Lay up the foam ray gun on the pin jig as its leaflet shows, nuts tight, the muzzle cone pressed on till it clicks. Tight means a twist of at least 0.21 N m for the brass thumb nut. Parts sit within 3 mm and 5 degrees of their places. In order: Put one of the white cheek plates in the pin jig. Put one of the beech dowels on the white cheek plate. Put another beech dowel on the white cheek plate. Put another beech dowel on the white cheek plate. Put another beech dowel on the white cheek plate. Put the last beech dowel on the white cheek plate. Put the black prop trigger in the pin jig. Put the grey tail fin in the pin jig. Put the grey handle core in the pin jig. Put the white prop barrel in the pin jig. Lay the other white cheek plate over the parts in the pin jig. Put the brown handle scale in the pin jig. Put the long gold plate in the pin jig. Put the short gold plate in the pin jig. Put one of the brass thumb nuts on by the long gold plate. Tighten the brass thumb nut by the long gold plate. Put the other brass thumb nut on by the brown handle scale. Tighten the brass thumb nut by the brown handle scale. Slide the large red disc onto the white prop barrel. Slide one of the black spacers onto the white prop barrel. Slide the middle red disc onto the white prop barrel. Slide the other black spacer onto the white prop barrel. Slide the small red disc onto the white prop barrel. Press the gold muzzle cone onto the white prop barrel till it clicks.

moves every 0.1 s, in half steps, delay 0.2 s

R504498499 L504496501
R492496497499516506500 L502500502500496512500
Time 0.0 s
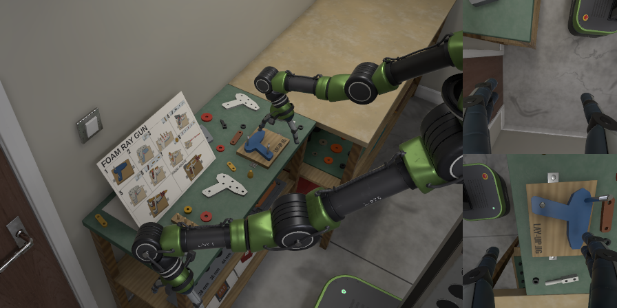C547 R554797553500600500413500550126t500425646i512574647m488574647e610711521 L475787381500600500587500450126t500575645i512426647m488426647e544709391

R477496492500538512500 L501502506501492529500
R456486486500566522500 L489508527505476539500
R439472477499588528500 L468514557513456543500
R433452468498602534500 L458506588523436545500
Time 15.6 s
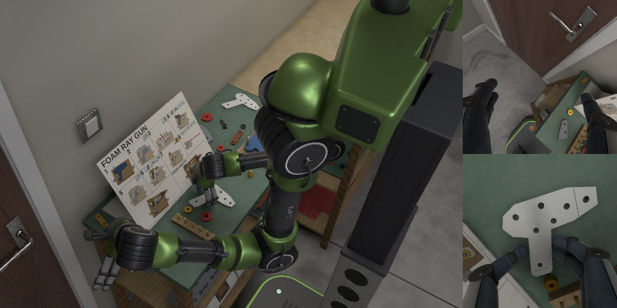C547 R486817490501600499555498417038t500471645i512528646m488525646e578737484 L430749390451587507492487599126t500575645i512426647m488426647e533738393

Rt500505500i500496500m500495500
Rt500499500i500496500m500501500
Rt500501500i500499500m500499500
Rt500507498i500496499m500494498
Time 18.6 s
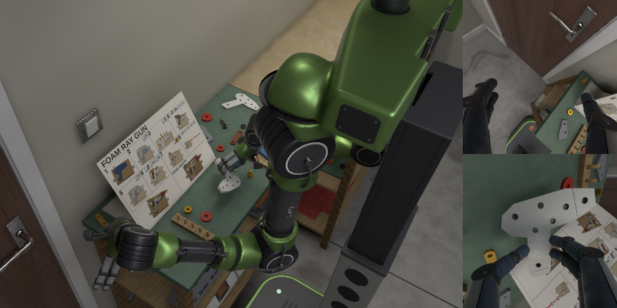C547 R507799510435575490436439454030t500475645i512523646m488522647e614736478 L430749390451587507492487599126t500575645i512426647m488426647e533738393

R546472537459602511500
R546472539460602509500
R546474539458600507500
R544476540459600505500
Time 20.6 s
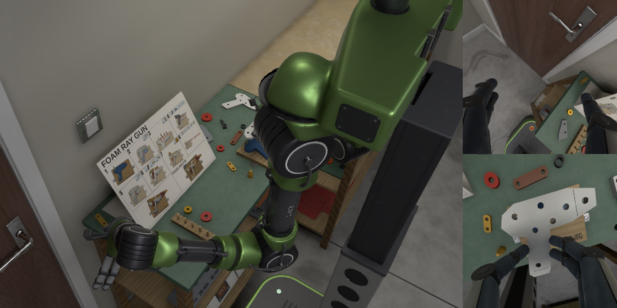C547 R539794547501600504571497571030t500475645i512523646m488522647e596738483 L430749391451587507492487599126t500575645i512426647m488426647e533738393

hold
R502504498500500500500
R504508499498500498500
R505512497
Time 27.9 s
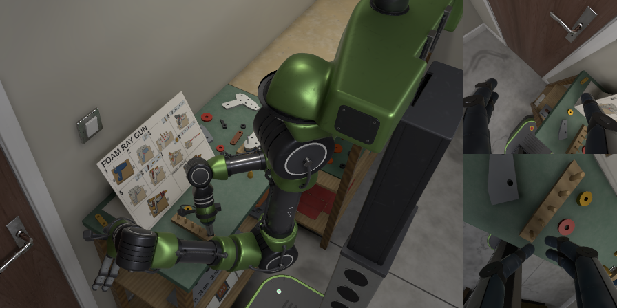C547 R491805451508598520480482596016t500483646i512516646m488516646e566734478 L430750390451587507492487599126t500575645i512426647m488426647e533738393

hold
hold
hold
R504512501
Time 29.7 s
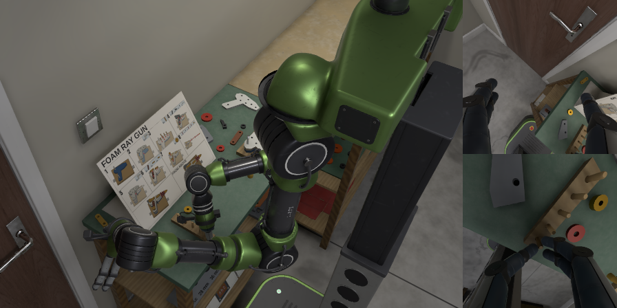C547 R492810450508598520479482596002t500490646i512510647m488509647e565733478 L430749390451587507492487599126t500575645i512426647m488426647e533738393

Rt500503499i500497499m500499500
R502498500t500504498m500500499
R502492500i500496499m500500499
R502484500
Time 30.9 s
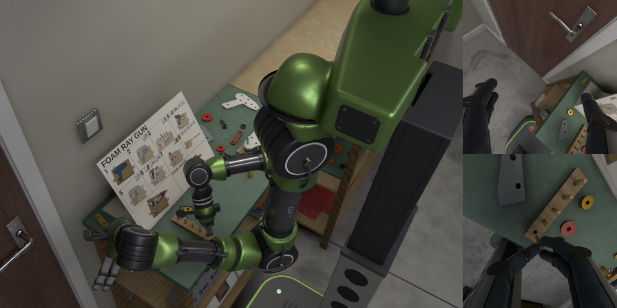C547 R491802450508598520479483596000t500492645i512510647m488506646e566734478 L430749390451587507492487599126t500575645i512426647m488426647e533738393

hold
R508488522502514500500
R516478547502528500500
R530476584500542500500
R542480611500548500500
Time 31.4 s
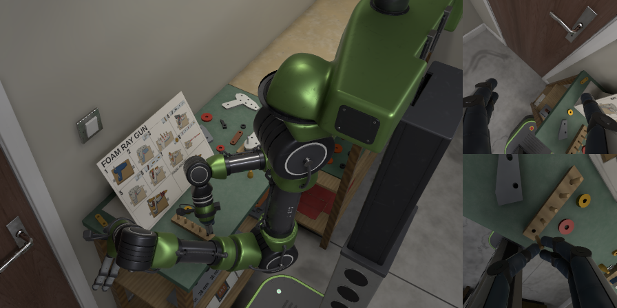C547 R492800453510598520486482597000t500492645i512510647m488506646e568734479 L430750390451587507492487599126t500575645i512426647m488426647e533738393

R551484625500552500500
R557484628500552500500
R561482626502552500500
R565478625502552500500
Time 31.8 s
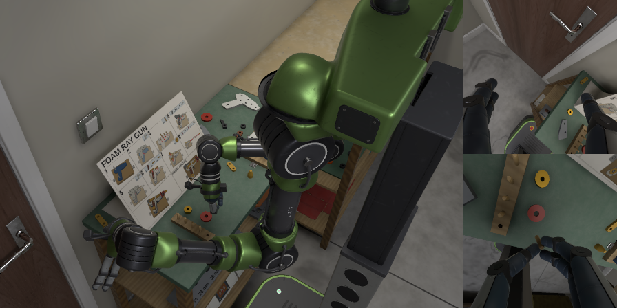C547 R500797473515598515515483597000t500492645i512510647m488506646e580737485 L430749390451587507492487599126t500575645i512426647m488426647e533738393

R568474624502552500500
R568472622502552500500
R568470622502554498500
R568470622502556498500
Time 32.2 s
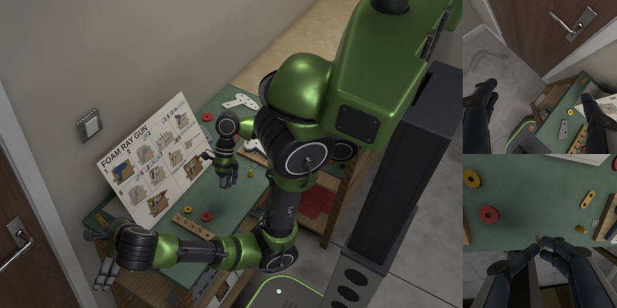C547 R511793494518598510544483588000t500492645i512510647m488506646e593738486 L430749390451587507492487599126t500575645i512426647m488426647e533738393

R568472624502558498500
R563474625502560498500
R559480628502562498500
R552486633502566498500
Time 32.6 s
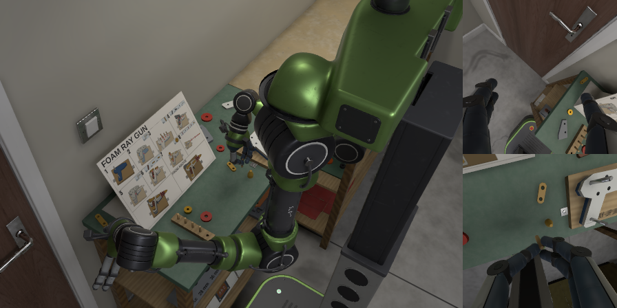C547 R522788515521598503571483568000t500492645i512510647m488506646e598738484 L430749390451587507492487599126t500575645i512426647m488426647e533738393

R543498637502568500500
R533510638502568500500
R520526631502564498500
R507538621502560498500
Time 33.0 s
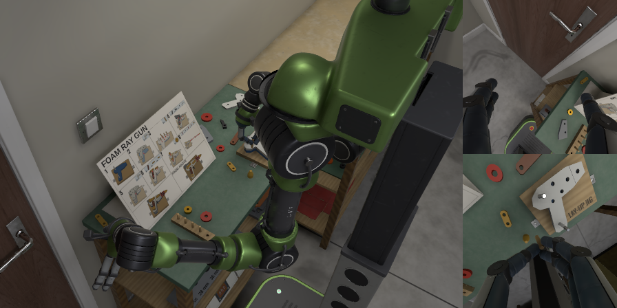C547 R529787538520598494592483535000t500492645i512510647m488506646e594738486 L430749390451587507492487599126t500575645i512426647m488426647e533738393

R499548597502554498500
R495548572502548500500
R495534542502532500500
hold
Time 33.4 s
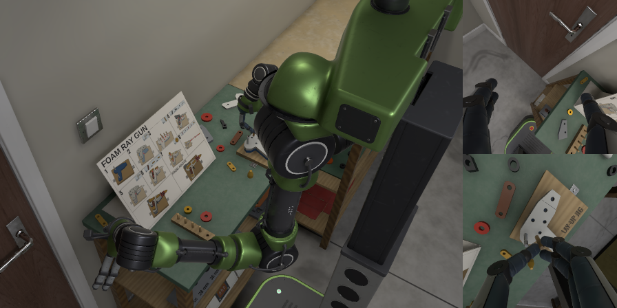C547 R530795555518598487598482503000t500492645i512510647m488506646e589738493 L430749391451587507492487599126t500575645i512426647m488426647e533738393

R499504506
hold
hold
hold
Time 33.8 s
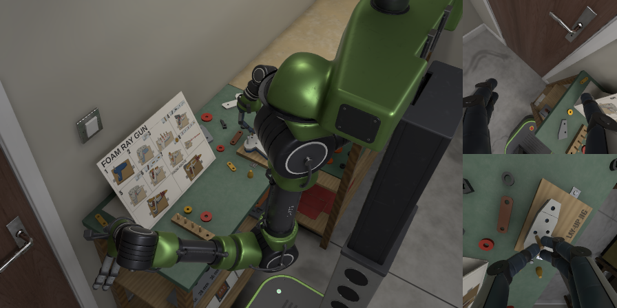C547 R529797558517598487598482496000t500492645i512510647m488506646e588738495 L430749390451587507492487599126t500575645i512426647m488426647e533738393

R498510502501500494500
R495518503502500488500
R495522503502500488500
R498520502
R502518500
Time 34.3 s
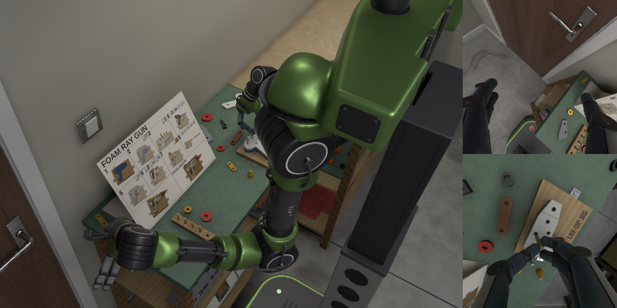C547 R529799558521597487598478496000t500492645i512510647m488506646e586737496 L430749390451587507492487599126t500575645i512426647m488426647e533738393

R502518500
R502514498500500500500
hold
hold
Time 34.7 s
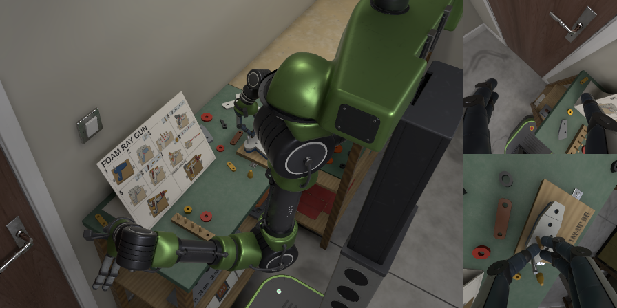C547 R528802558523597488597476496000t500492645i512510647m488506646e586737497 L430749390451587507492487599126t500575645i512426647m488426647e533738393

hold
Rt500501500i500497499
Rt500499500i500499500
Rt500498500i500502500m500502500
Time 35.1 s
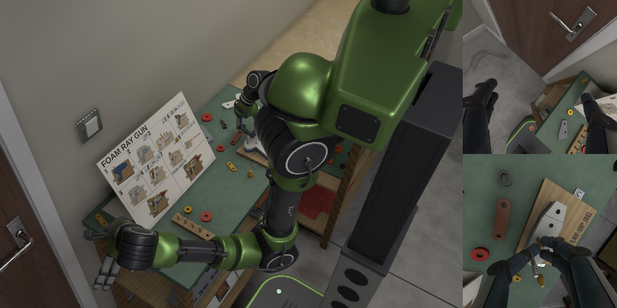C547 R528803558523596488597476496000t500492645i512510647m488506646e586737497 L430749390451587507492487599126t500575645i512426647m488426647e533738393

Rt500497500i500503500m500503500
Rt500496500i500504500m500505500
Rt500494500i500505500m500507501
Ri500503500
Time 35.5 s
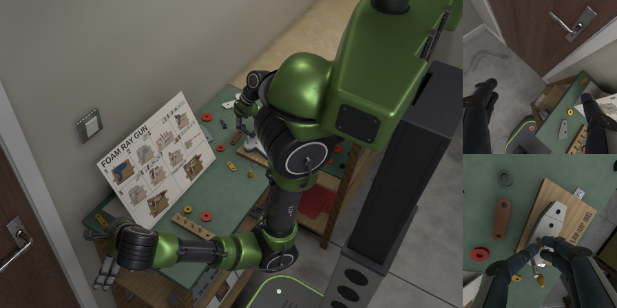C547 R528803558523596488597476496003t500489645i512512647m488508646e586737497 L430749390451587507492487599126t500575645i512426647m488426647e533738393

Rm500504501
Rm500503500
Rt500499500
R502494500
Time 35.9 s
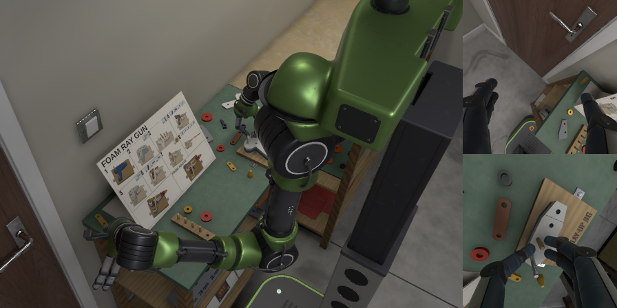C547 R528803558523596488597476496014t500484645i512515647m488515646e586737497 L430749390451587507492487599126t500575645i512426647m488426647e533738393

R502486500
R502478500
R502472498
R502474498
hold
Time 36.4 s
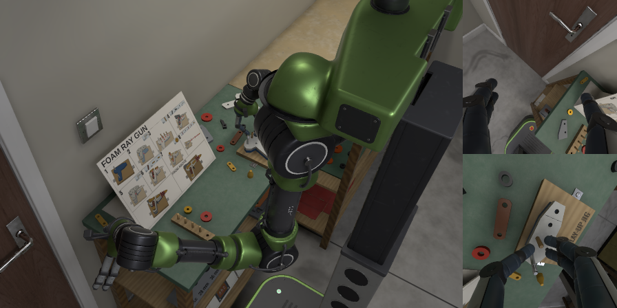C547 R528801558523596488597476496015t500483645i512515647m488516646e586737497 L430749390451587507492487599126t500575645i512426647m488426647e533738393

hold
hold
hold
R492476490500488500500
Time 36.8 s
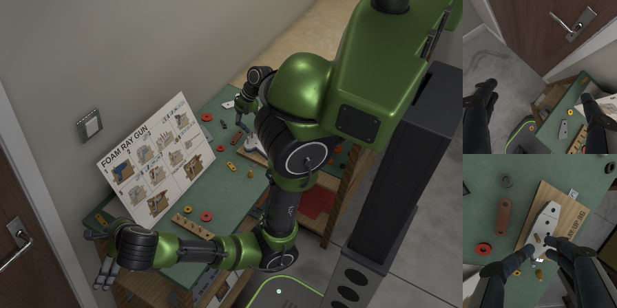C547 R529798558523596488597476496015t500483645i512515647m488516646e586737496 L430749390451587507492487599126t500575645i512426647m488426647e533738393

R480456474498476500500
R459446442498460502500
R444454413498446502500
R434468389498438502500
R434480377498436502500
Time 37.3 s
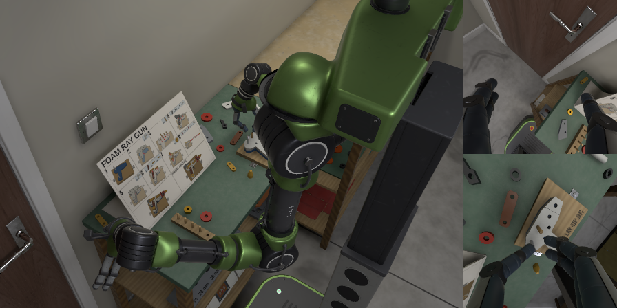C547 R524792553525596491597477511015t500483645i512515647m488516646e585737495 L430749391451587507492487599126t500575645i512426647m488426647e533738393

R440492370496434501500
R446502365496434501500
R453512364496434501500
R459518363496434501500
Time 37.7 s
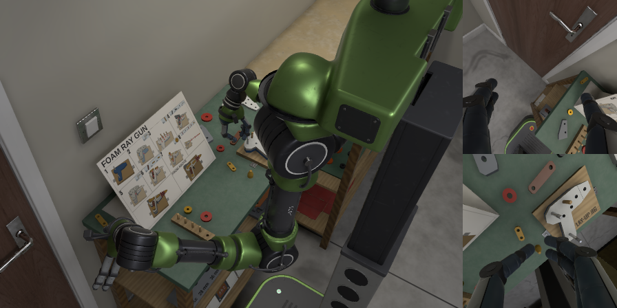C547 R513788532526597500585477547015t500483645i512515647m488516646e585738492 L430749390451587507492487599126t500575645i512426647m488426647e533738393

R463524362496434501500
R463528362495434503500
R463530364495436503500
R463530364495438503500
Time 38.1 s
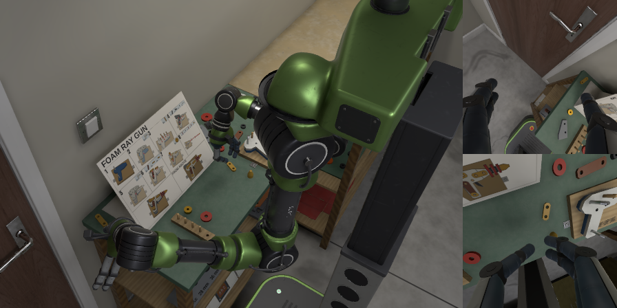C547 R505792509524597509561478576015t500483645i512515647m488516646e584738489 L430749390451587507492487599126t500575645i512426647m488426647e533738393

R463530364496440501500
R461530365496442501500
R456528366496444501500
R453528372496446501500
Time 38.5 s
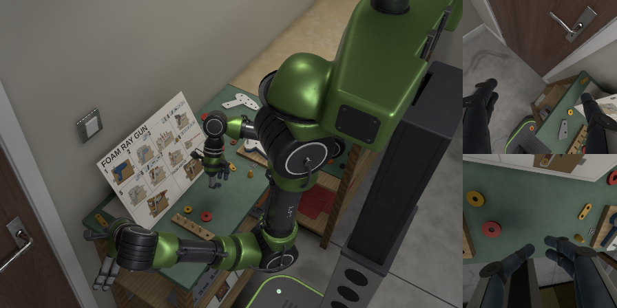C547 R498797486519597515529480594015t500483645i512515647m488516646e578737486 L430749390451587507492487599126t500575645i512426647m488426647e533738393

R454526382498450502500
R457522399498456502500
R465522421498460502500
R472520440496464501500
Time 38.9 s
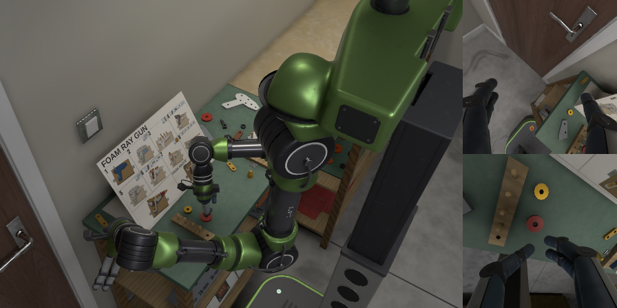C547 R490802465513597520498480598015t500483645i512515647m488516646e566734481 L430749390451587507492487599126t500575645i512426647m488426647e533738393

R484514465496476501500
R493506483498488502500
hold
hold
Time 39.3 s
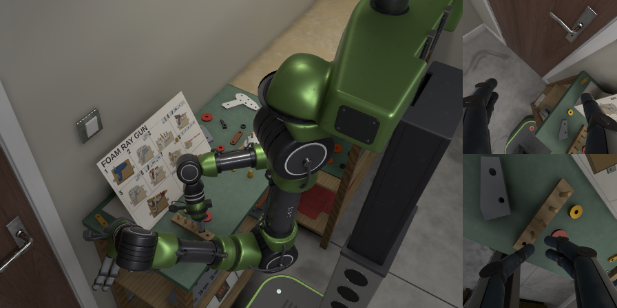C547 R485805455509598520480482596015t500483645i512515647m488516646e560731478 L430749390451587507492487599126t500575645i512426647m488426647e534738393

hold
hold
R504512501
R506524499500498502500
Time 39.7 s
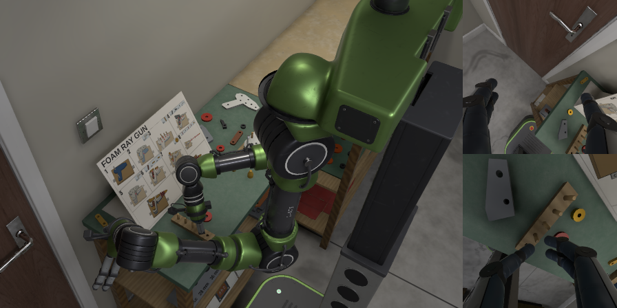C547 R485805455508598520479482596015t500483645i512515647m488516646e560731478 L430749390451587507492487599126t500575645i512426647m488426647e534738393

R506530499
R506526499
hold
hold
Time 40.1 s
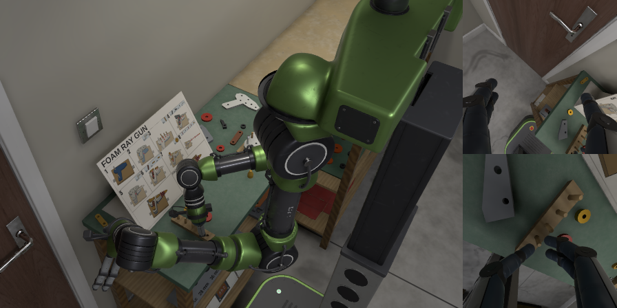C547 R485809454508598520479482596015t500483645i512515647m488516646e559731478 L430749390451587507492487599126t500575645i512426647m488426647e533738393

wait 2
Rt500505500i500494499m500496500
hold
Rt500505500i500494500m500496500
Rt500505500i500496500m500495500
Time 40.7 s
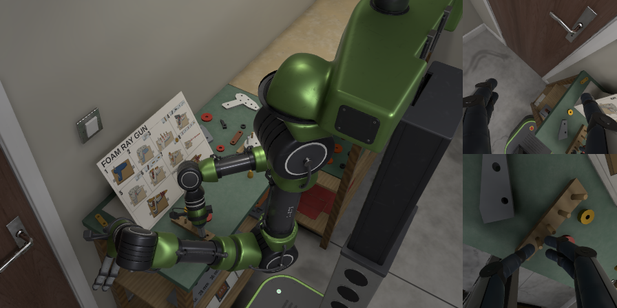C547 R485810454508598520478482596010t500486645i512513647m488514646e559731478 L430749390451587507492487599126t500575645i512426647m488426647e534738393

Rt500505500i500495500
Rt500501500i500499500m500495500
Rt500499500m500495500
Rt500502499i500498499m500500499
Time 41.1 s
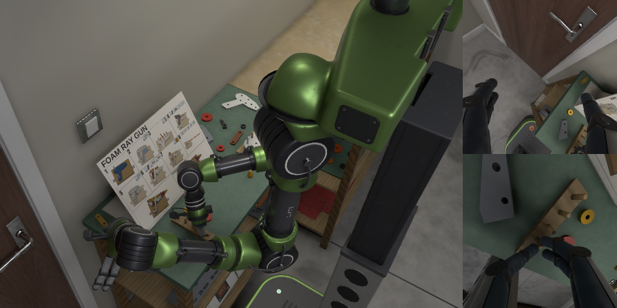C547 R485810454507598520478482596001t500490646i512509647m488509646e559731478 L430749390451587507492487599126t500575645i512426647m488426647e534738393

Rt500505498i500496498m500500499
hold
R502496500
R502488500i500496499
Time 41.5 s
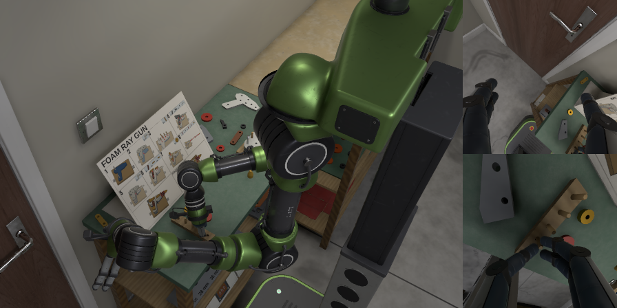C547 R485810454508598520478482596000t500491645i512509647m488507646e559731478 L430749390451587507492487599126t500575645i512426647m488426647e534738393

R502482500
R504478501
R504470501
R504460501
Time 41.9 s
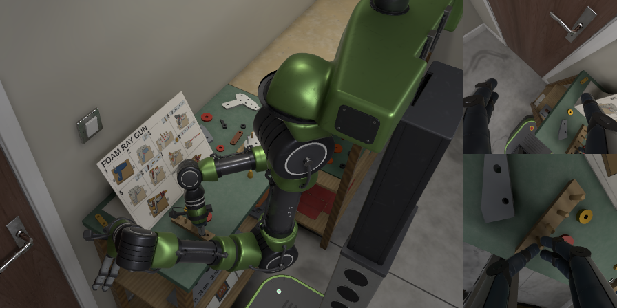C547 R485808454507598520478482596000t500491645i512509647m488507646e560731478 L430749390451587507492487599126t500575645i512426647m488426647e534738393

R502462500
R502474500
hold
hold
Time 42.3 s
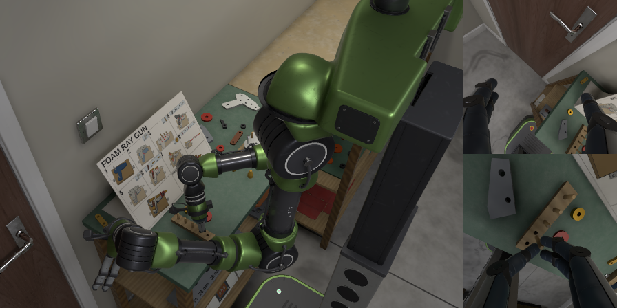C547 R485803454507598520478482596000t500491645i512509647m488507646e561732478 L430749390451587507492487599126t500575645i512426647m488426647e534738393

hold
R513486520500508500500
R525474545500516500500
R541472578500524500500
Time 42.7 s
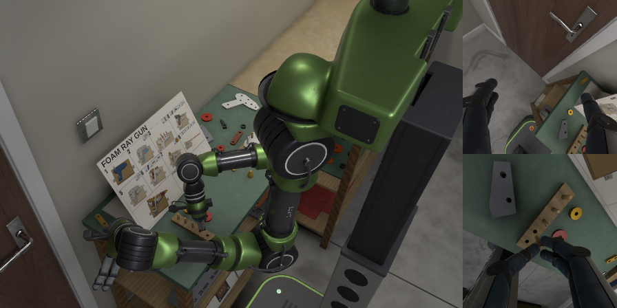C547 R486801455508598520479482596000t500491645i512509647m488507646e562732478 L430749390451587507492487599126t500575645i512426647m488426647e533738393

R555478603500530500500
R564488619500534500500
R567494625500534498500i500495498
R567496625500536498500
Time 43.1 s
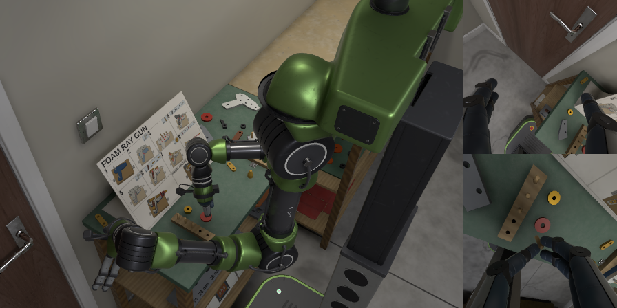C547 R493797471511598518495482598000t500491645i512509647m488507646e573736484 L430749390451587507492487599126t500575645i512426647m488426647e534738393

R565498625500538498500
R565498625502542500500
R565498627502544500500
R565496627502544500500
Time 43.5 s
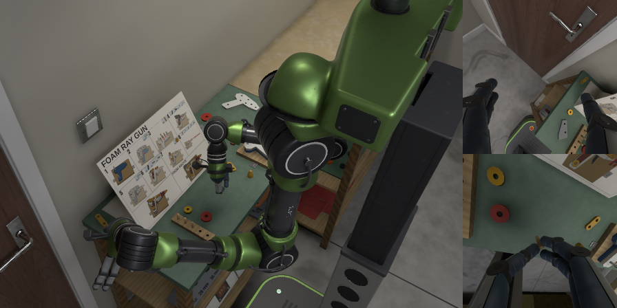C547 R504797492515598514518483597000t500491645i512509647m488507646e584738487 L430749390451587507492487599126t500575645i512426647m488426647e533738393

R567494627502544498500
R567494627502542498500
R567492627502542498500
R565494627502538500500
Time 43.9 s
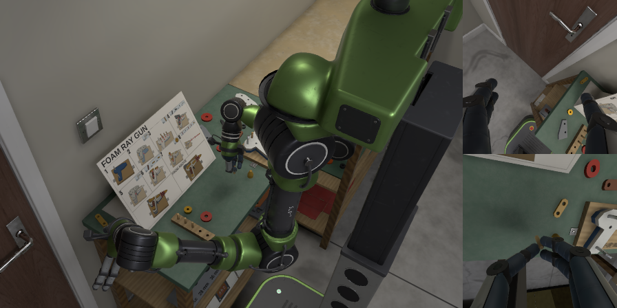C547 R516796514518598510542483589000t500491645i512509647m488507646e591738487 L430749390451587507492487599126t500575645i512426647m488426647e533738393

R565494625502536500500
R564498621502534498500
R559500614502530498500
R550506598502528498500
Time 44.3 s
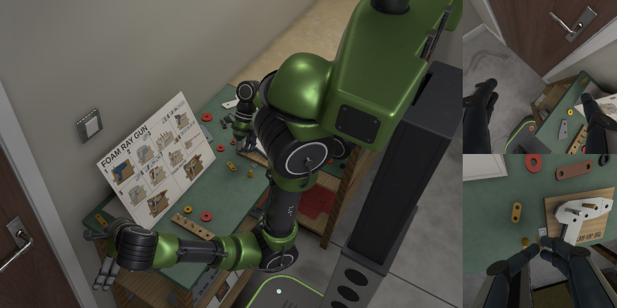C547 R526795535520598506561483577000t500491645i512509647m488507646e591738489 L430749390451587507492487599126t500575645i512426647m488426647e533738393

R539510578502524498500
R526510547502516498500
hold
R505500507
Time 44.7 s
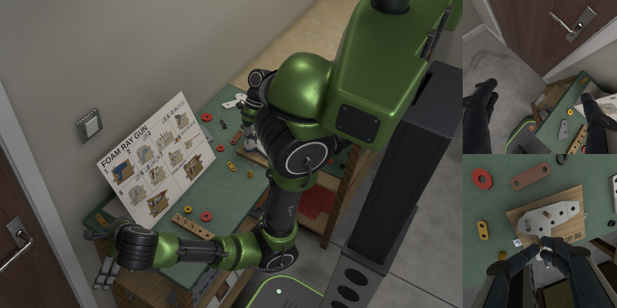C547 R534797549521598503572483568000t500491645i512509647m488507646e589738492 L430749391451587507492487599126t500575645i512426647m488426647e533738393

hold
hold
hold
R498510498507500497500
R496520497513500496500
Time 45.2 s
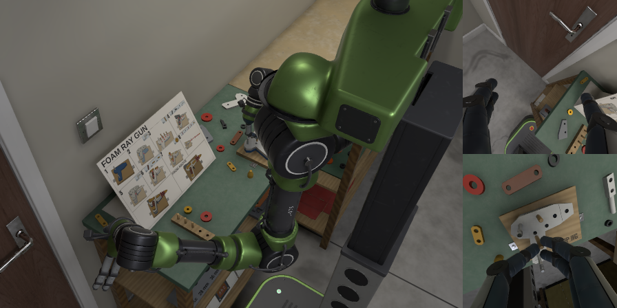C547 R534797550522598503572482567000t500491645i512509647m488507646e589738493 L430749390451587507492487599126t500575645i512426647m488426647e533738393

R498522498
R500520498
R500518500
R502520498502500500500
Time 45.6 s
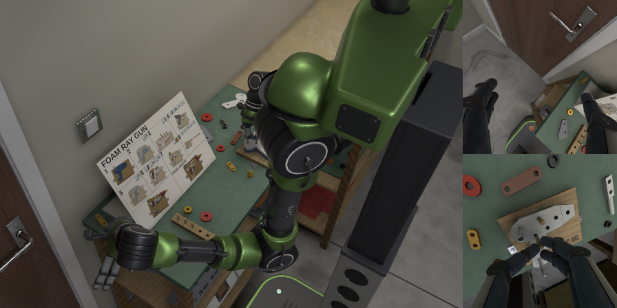C547 R533800550523597508572477566000t500491645i512509647m488507646e589738491 L430749390451587507492487599126t500575645i512426647m488426647e533738393

hold
hold
R502502500
hold
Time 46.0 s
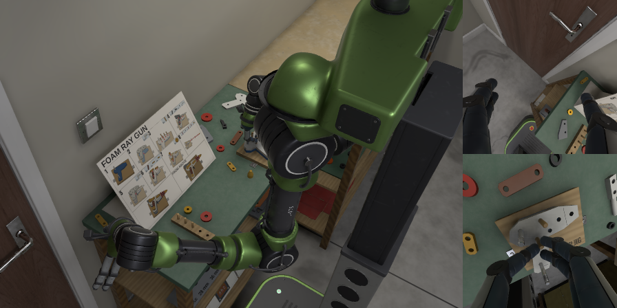C547 R533803550523597509572476565000t500491645i512509647m488507646e589738491 L430749390451587507492487599126t500575645i512426647m488426647e533738393

hold
Rt500502500i500496498
Rt500501500i500499500
Rt500499500i500501500m500501500
Rt500498500i500502500m500503500
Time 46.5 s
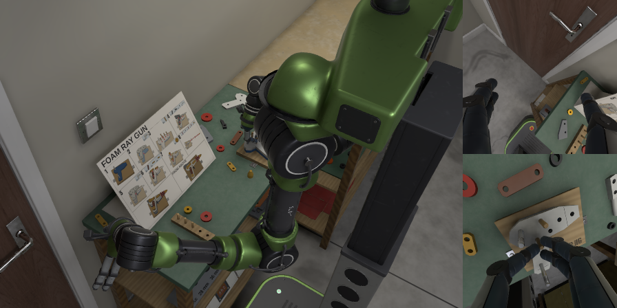C547 R533803550523597509572476565000t500491645i512509647m488507646e589738491 L430749390451587507492487599126t500575645i512426647m488426647e533738393

Rt500496500i500503500m500504500
Rt500495500i500504500m500505500
Rt500494500i500505500m500505501
Rm500505501
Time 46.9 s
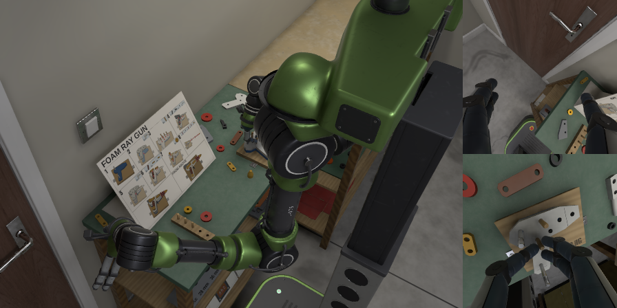C547 R533803550523597509572476565005t500489645i512512647m488510646e589738491 L430749390451587507492487599126t500575645i512426647m488426647e533738393

hold
hold
R502496498i500500499
R502490498
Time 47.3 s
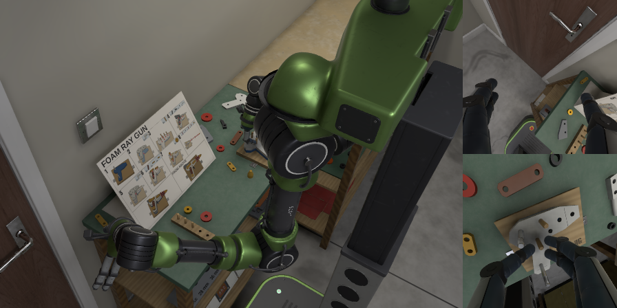C547 R533803550523597509572476565015t500483645i512516647m488515646e589738491 L430749390451587507492487599126t500575645i512426647m488426647e533738393

R502482498
R500474500
R500470500
R502478500
